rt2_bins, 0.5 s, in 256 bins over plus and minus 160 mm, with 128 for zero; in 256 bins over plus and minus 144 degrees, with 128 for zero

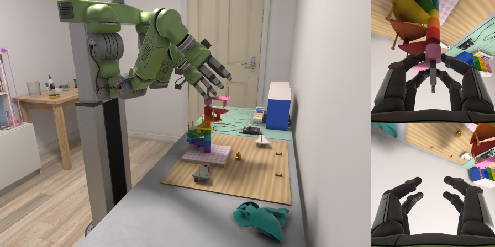R 581 -287 1169, 61 36 -71, -50 86 0, 44, tips 18 -30 146, 18 30 146, -18 29 146, -18 -30 146. L 493 -74 1065, 58 30 -76, -44 90 1, 23, tips 18 19 145, 18 -20 146, -18 -4 146, -18 5 146. Base. Camera 762 -1156 1310, -32 89 -31, 94 33 -1

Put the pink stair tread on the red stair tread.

0 128 128 128 128 128 128 166 128 128 128 128 128 128 128 128 128 128 128 128 127 128 120 128 128 128 238 128 128 128 128 128 128 128 128 128 128 128 128 128 128 128
